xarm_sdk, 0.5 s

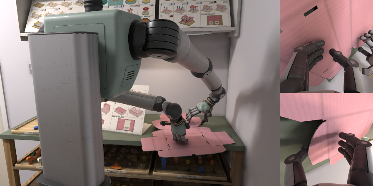R 704 -246 44, 2 57 -82, -52 71 48, 64, tips 0 -42 145, 23 40 147, 0 40 147, -23 40 147. L 489 -227 29, 64 -6 -77, 77 -7 64, 13, tips 0 17 145, 23 -13 146, 0 -14 146, -23 -15 146. Base. Camera -631 -469 508, 90 39 -21, 40 -92 -2
right.set_servo_cartesian([704.4, -246.3, 43.7, 149.6, 17.9, -154.2])
right.set_gripper_position(431)
right.move_thumb(0.0, -42.0, 145.1)
right.move_index(23.0, 40.1, 146.6)
right.move_middle(0.0, 39.7, 147.0)
right.move_ring(-23.0, 39.7, 147.0)
left.set_servo_cartesian([489.3, -226.9, 28.5, 140.2, 0.3, 84.8])
left.set_gripper_position(85)
left.move_thumb(0.0, 16.6, 144.6)
left.move_index(23.0, -12.6, 145.6)
left.move_middle(0.0, -13.8, 146.2)
left.move_ring(-23.0, -15.3, 146.4)
base.move(0.0, 0.0, 0.0)

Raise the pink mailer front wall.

right.set_servo_cartesian([703.8, -246.2, 43.9, 149.6, 17.9, -154.1])
right.set_gripper_position(434)
right.move_index(23.0, 39.7, 146.4)
right.move_middle(0.0, 39.5, 147.0)
right.move_ring(-23.0, 39.5, 147.0)
left.set_servo_cartesian([490.2, -226.3, 23.4, 140.3, 0.2, 84.6])
left.set_gripper_position(105)
left.move_thumb(0.0, 17.2, 144.7)
left.move_index(23.0, -17.7, 147.2)
left.move_middle(0.0, -16.7, 146.8)
left.move_ring(-23.0, -15.6, 146.1)
